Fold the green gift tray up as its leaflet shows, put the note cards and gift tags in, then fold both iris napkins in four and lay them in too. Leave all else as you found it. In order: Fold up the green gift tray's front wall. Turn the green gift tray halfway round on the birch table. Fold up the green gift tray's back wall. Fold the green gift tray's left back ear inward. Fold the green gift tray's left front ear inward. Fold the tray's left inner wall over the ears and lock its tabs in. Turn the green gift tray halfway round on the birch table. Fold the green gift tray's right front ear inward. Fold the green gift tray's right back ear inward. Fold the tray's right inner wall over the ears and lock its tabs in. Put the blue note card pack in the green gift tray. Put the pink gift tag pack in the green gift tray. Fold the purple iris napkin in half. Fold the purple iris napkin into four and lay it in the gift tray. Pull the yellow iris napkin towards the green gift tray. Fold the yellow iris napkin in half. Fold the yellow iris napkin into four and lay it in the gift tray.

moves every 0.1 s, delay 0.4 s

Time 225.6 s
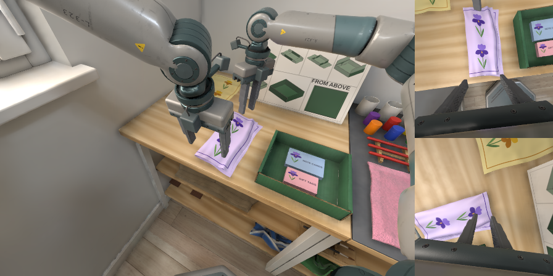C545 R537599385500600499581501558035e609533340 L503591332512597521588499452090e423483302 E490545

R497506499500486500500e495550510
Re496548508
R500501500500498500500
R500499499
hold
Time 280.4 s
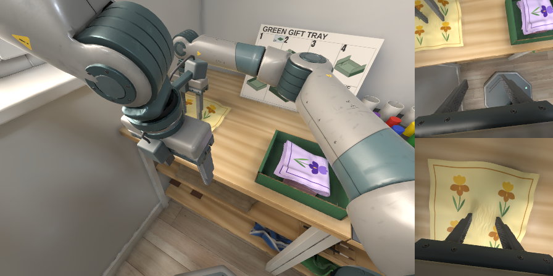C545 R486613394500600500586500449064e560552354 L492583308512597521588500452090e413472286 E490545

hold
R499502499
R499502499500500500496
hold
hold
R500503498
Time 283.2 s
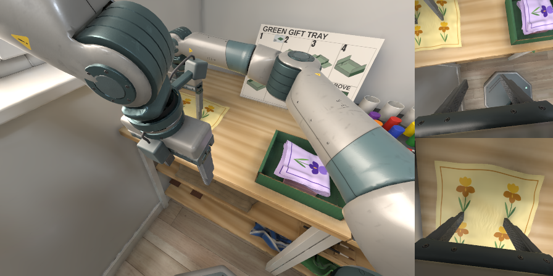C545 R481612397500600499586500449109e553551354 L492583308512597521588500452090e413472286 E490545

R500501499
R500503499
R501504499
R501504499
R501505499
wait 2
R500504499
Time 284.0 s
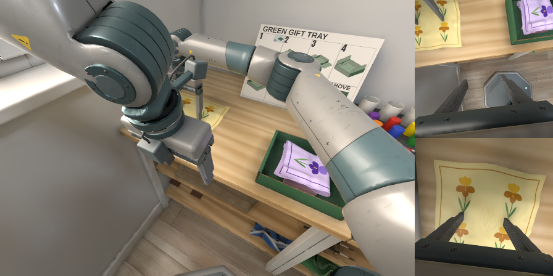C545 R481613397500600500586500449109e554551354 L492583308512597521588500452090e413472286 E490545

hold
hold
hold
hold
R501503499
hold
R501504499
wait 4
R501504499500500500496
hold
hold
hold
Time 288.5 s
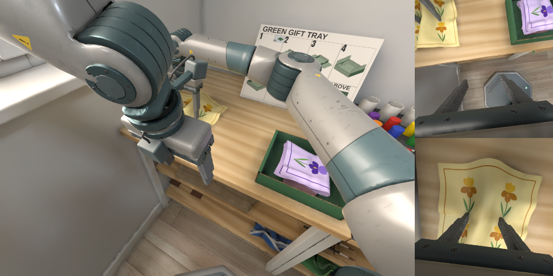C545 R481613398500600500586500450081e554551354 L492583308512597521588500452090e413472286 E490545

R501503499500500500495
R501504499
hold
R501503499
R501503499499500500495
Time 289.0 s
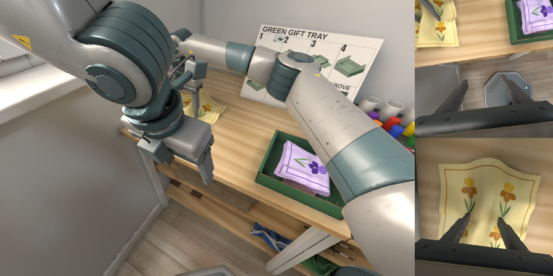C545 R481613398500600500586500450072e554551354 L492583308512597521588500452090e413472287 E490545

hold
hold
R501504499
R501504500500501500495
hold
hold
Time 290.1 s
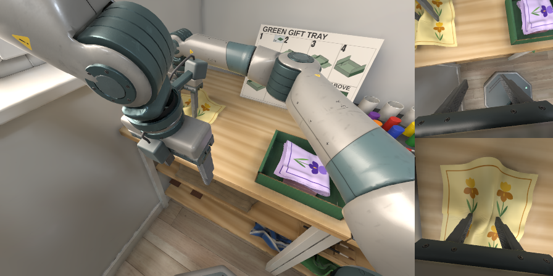C545 R481613398500600500586500449063e554552354 L492583308512597521588500452090e413472287 E490545

R501503499500500500495
hold
hold
hold
R500504500500500500495
R500503500
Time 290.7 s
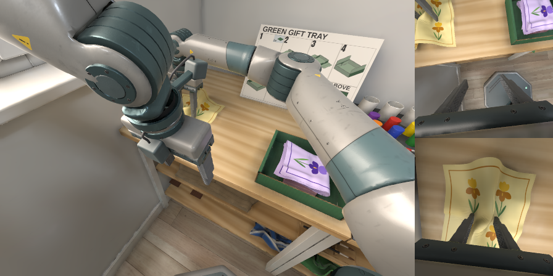C545 R481613398500600500586500449054e554551354 L492583308512597521588500452090e413472286 E490545

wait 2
R501504500500500500495
hold
R501503499
hold
R501503499500500500495
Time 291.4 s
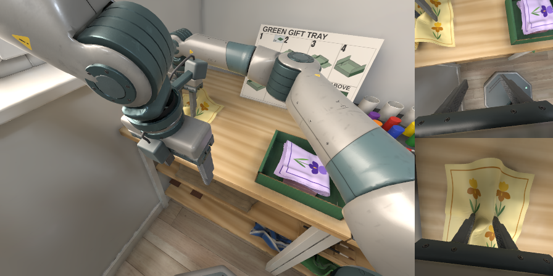C545 R481613398500600500586500449049e554551354 L492583308512597521588500452090e413472287 E490545

hold
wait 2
R501504500500500500495
hold
hold
R500503500
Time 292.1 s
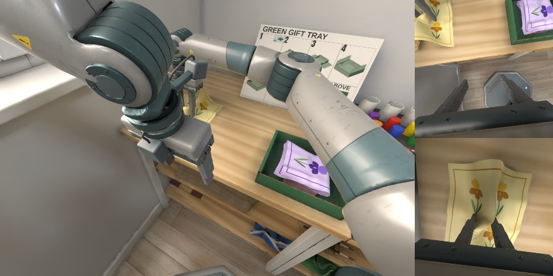C545 R481613398500600500586500449040e554551354 L492583308512597521588500452090e413472286 E490545

R501503500500500500495
hold
R501504499
hold
R501503499500500500495
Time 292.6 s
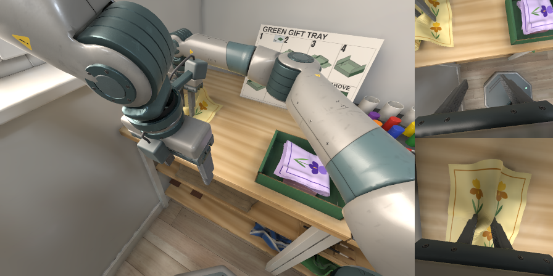C545 R481613398500600500586500449031e554551354 L492583308512597521588500452090e413472287 E490545

hold
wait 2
R500504500500500500495
hold
R501503500
hold
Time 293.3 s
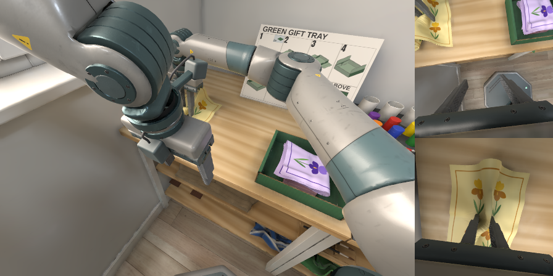C545 R481613398500600500586500449027e554551354 L492583308512597521588500452090e413472286 E490545

R501503499500500500495
hold
hold
hold
R500504499499500500495
hold
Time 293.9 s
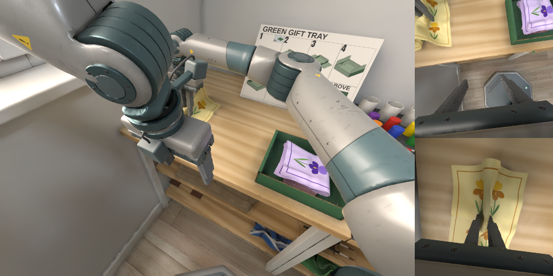C545 R481613398500600500586500449018e554551354 L492583308512597521588500452090e413472287 E490545

R500503500
hold
R501503499500500500496
R501504499
hold
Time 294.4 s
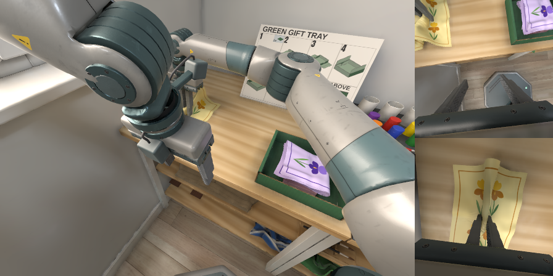C545 R481613398500600499586500449013e553551354 L492583308512597521588500452090e413472287 E490545

R501503499
R501503499500500500495
R501504499500500500495
hold
hold
R501503499
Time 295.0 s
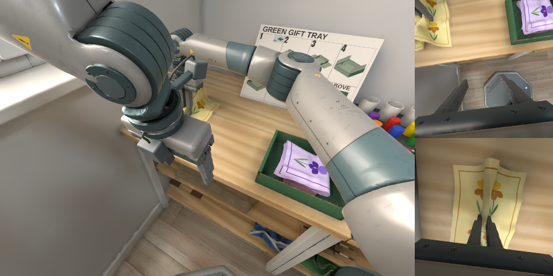C545 R481613398500600500586500450007e554551354 L492583308512597521588500452090e413472287 E490545

hold
R501504499
hold
hold
R501503499
hold
R501504499
hold
hold
hold
R501503499
hold
R501504499
hold
hold
hold
R501503499
hold
R501504499
hold
hold
hold
R501503499
hold
R501504499
hold
hold
hold
hold
R501503499
hold
hold
R501504499
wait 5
R501503499
hold
hold
R501504499
hold
hold
hold
R501503499
hold
R501504500
hold
hold
hold
R501502500
R501500500
R501494499
R501488499500500500490
R500481499
R500478499
R500476499
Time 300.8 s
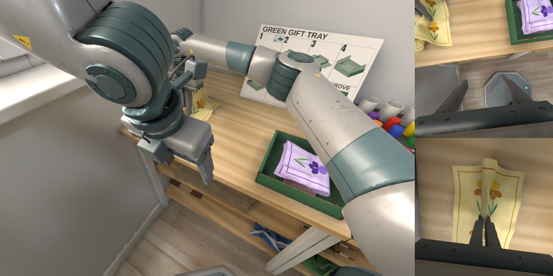C545 R481613399500600500586500450006e554551354 L492583308512597521588500452090e413472286 E490545

R500477499
R500477499501501501500
R501478498501500502500
R502477497502500503500
R503478497502500503500
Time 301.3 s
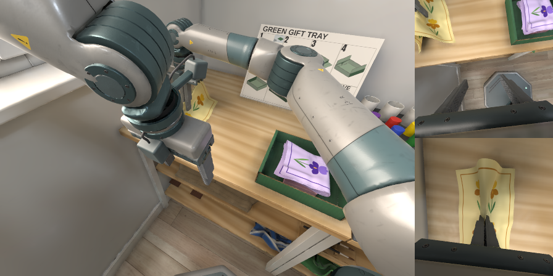C545 R481605398500600500586500450002e553546353 L492583308512597521588500452090e413472286 E490545

R503477496501500503500
R503477496501500503500
R503477495501500502500
R504478495502500502500
R505478495502500503500
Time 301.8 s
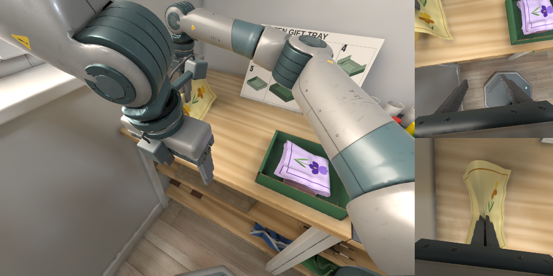C545 R482596398497600502586504449002e556542353 L492583308512597521588500452090e413472286 E490545

R505479495
R504485496
R502493497
hold
hold
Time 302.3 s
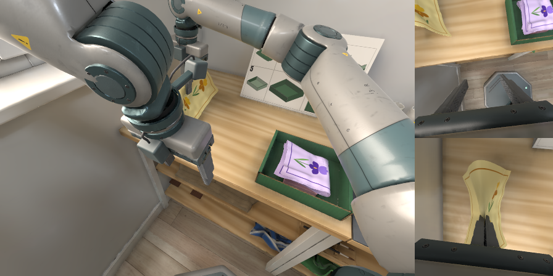C545 R484585396492600504586509449002e562537353 L492583308512597521588499452090e413472286 E490545

R500499499
R500499499501500501500
R499500500503500506500
R499500500506501511500
R499500500508501515500
R498500500508500516500
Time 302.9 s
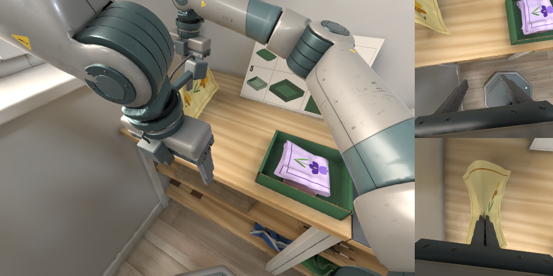C545 R484582395491600505586510450002e562536352 L492583308512597521588500452090e413472286 E490545

R498500500508500515500
R497500500508500515500
R498499500509500515500
R498499500508500516500
R499499500508500516500
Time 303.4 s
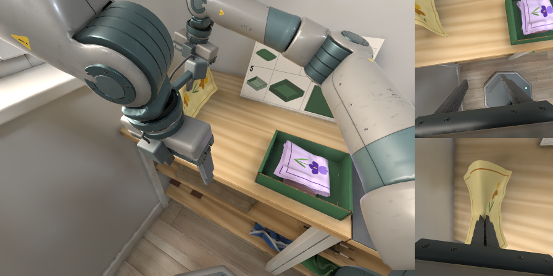C545 R483583396472595515581532451002e577542352 L492583308512597521588500452090e413472286 E490545

R498499500508500516500
R498498500509500515500
R498497499509499515500
R499498499508500515500
R499498499508500515500
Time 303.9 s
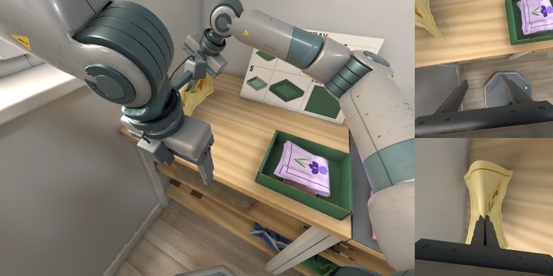C545 R483583396452584526572554456002e589550350 L492583308512597521588499452090e413472286 E490545

hold
R499499499503500505500
hold
R499499499
hold
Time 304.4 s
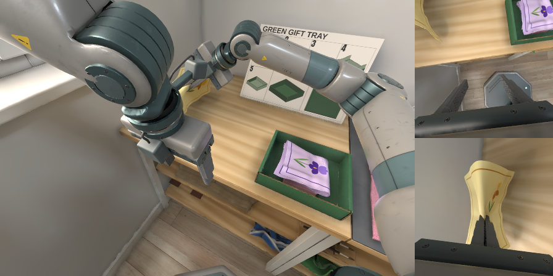C545 R482583397434566536556575465002e603562345 L492583308512597521588500452090e413472286 E490545

hold
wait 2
Re501492500
Re505480499
Re506472499
Re505470498
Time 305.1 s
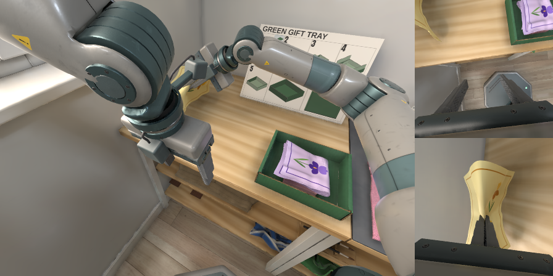C545 R482582397433565537555576466002e604563345 L492583308512597521588500452090e413472286 E490545

Re503470498
Re503468497
Re501469497
Re501468496
Re500476497
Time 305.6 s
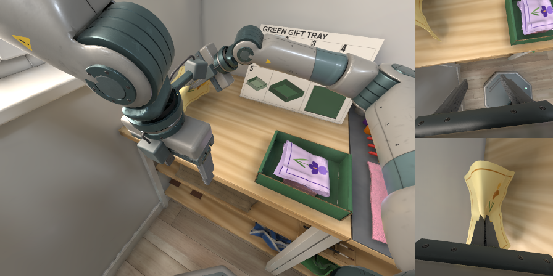C545 R482583397433565537555576466002e606555344 L492584308512597521588500452090e413472286 E490545

hold
hold
hold
hold
R500499499502500504500
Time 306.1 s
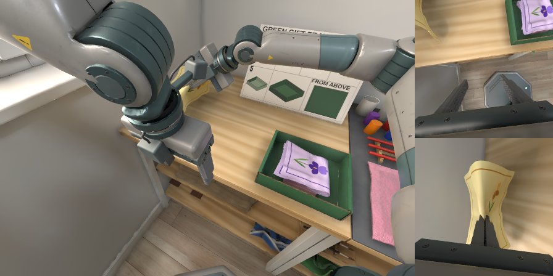C545 R482583397433565537555576466002e607540343 L492584308512597521588500452090e413472286 E490545

R500499499505500508500
R501500498506500511500
R502501497507500512500
R503502497507500512500
R503503497506500511500
R504503496505499509500
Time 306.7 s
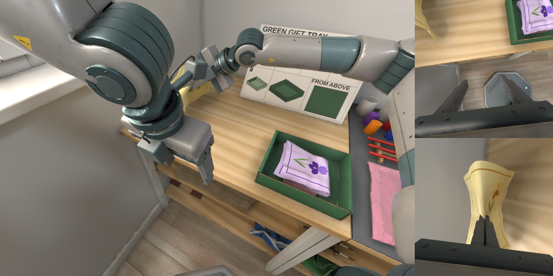C545 R482583397431561538552579467002e609541342 L492584308512597521588500452090e413472286 E490545

R506505494503499506500
R508507494502500504500
R509509493502500502500
R510511493502500502500
R510511493
